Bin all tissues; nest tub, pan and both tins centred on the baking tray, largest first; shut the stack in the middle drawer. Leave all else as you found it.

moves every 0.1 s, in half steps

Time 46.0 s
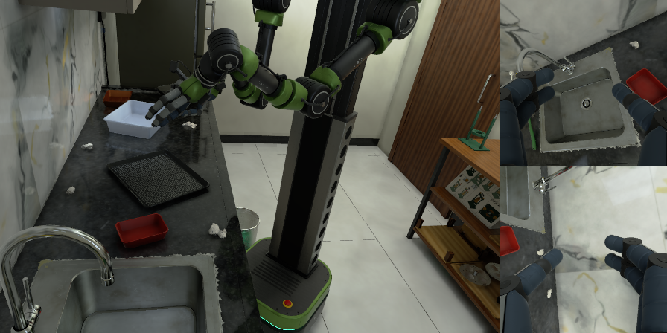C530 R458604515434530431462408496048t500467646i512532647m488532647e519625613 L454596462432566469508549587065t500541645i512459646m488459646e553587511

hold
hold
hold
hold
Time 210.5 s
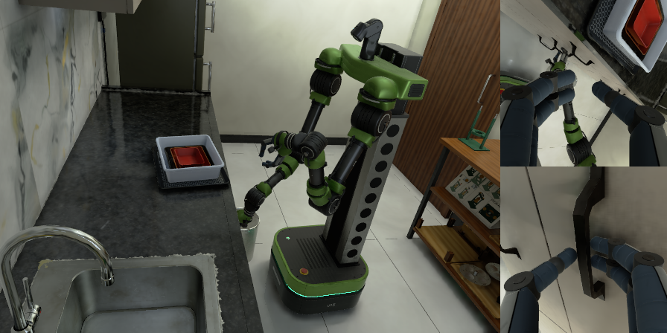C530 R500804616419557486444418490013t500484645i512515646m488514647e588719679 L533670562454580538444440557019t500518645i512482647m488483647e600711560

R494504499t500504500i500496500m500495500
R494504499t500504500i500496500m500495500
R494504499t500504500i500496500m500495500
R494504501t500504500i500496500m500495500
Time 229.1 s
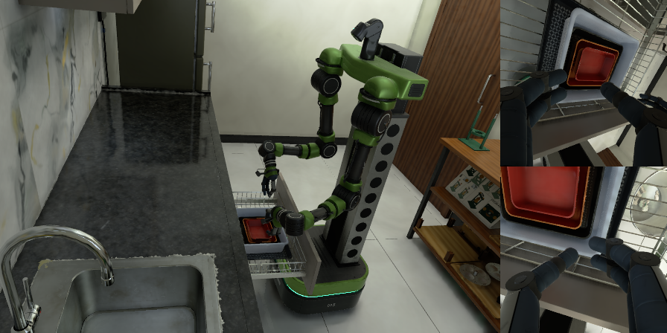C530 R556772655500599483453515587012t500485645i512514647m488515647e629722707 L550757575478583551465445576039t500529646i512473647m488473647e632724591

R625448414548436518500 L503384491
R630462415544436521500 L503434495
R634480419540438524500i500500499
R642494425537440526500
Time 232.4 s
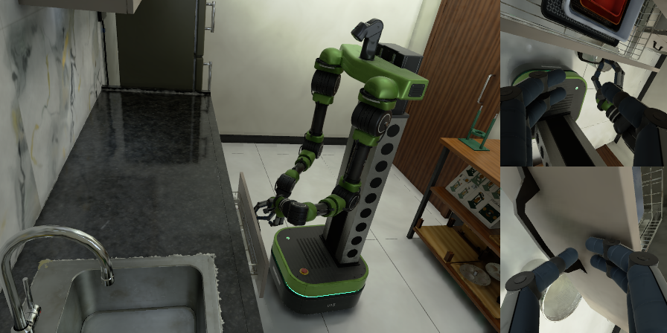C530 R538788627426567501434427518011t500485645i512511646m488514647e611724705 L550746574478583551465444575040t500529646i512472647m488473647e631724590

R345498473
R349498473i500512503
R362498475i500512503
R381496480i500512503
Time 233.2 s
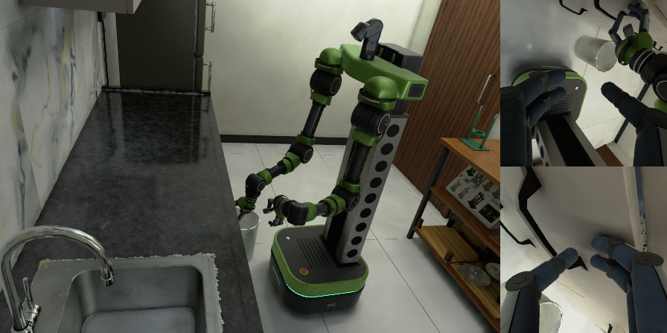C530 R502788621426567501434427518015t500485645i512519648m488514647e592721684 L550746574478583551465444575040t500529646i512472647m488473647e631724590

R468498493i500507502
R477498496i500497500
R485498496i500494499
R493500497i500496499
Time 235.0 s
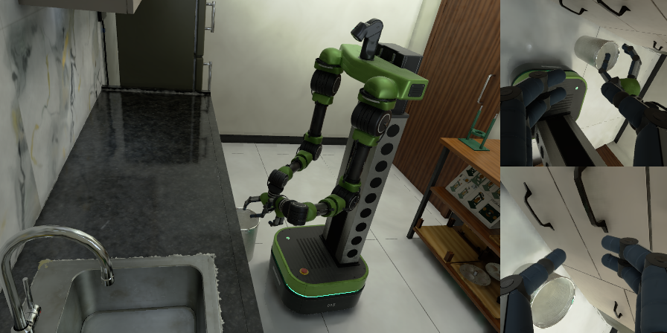C530 R530782625426567501434427518040t500471645i512528647m488528647e608724700 L550746574478583551465444575040t500529646i512472647m488473647e631724590

R498498502
hold
hold
hold
hold
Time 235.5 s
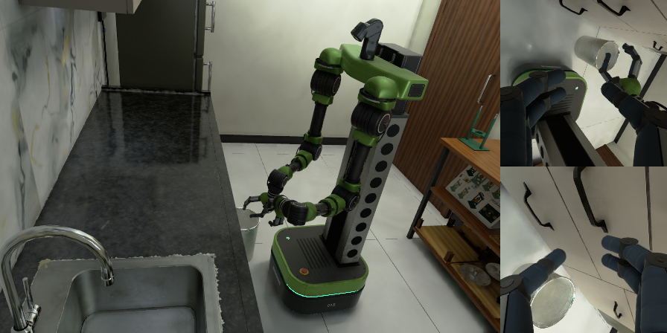C530 R530782625426567501434427518040t500471645i512528647m488528647e608724700 L550746574478583551465444575040t500529646i512472647m488473647e631724590

hold
hold
hold
hold
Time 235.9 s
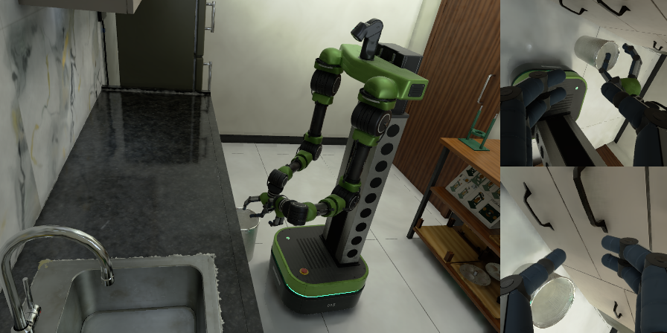C530 R530782625426567501434427518040t500471645i512528647m488528647e608724699 L550746574478583551465444575040t500529646i512472647m488473647e631724590

hold
hold
hold
hold
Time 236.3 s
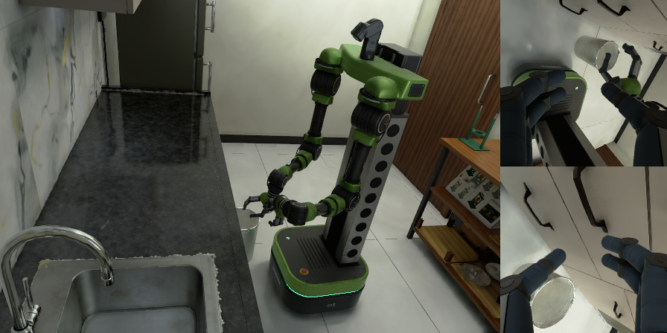C530 R530782625426567501434427518040t500471645i512528647m488528647e608724699 L550746574478583551465444575040t500529646i512472647m488473647e631724590

done
